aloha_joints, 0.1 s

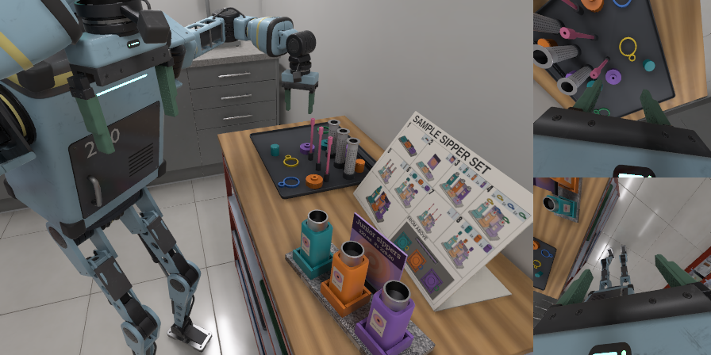R joints 131 37 -73 101 -63 115 -107, 395 -174 458, 0 0 -100, 0 -100 0, 110. L joints 78 99 -65 113 93 -85 -71, 326 533 191, 1 -1 -100, -100 -7 -1, 68. Torso joints 479. Base. Camera 752 -460 658, -40 71 -57, 88 48 -2
[1.367, 1.722, -1.138, 1.969, 1.623, -1.481, -1.240, 0.62, 2.278, 0.639, -1.281, 1.758, -1.097, 2.008, -1.865, 1.00, 0.479, 0.000, 0.000, 0.000]

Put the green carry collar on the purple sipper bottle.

[1.355, 1.766, -1.230, 1.855, 1.625, -1.385, -1.190, 0.62, 2.278, 0.638, -1.282, 1.756, -1.099, 2.008, -1.866, 1.00, 0.479, 0.000, 0.000, 0.000]
